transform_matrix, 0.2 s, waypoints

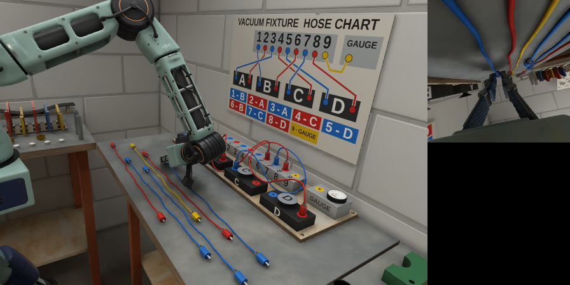R 511 22 880, 17 86 -47, -98 19 -1, 14. Base. Camera -4 -705 1287, 66 66 -36, 72 -69 6
matrix: -0.081 -0.982 0.173 0.511 -0.467 0.191 0.863 0.022 -0.881 -0.011 -0.474 0.880; gripper: 0.014
base: 0.000 0.000 0.000

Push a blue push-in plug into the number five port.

matrix: -0.019 -0.989 0.149 0.514 -0.519 0.137 0.843 0.013 -0.854 -0.061 -0.516 0.903; gripper: 0.000
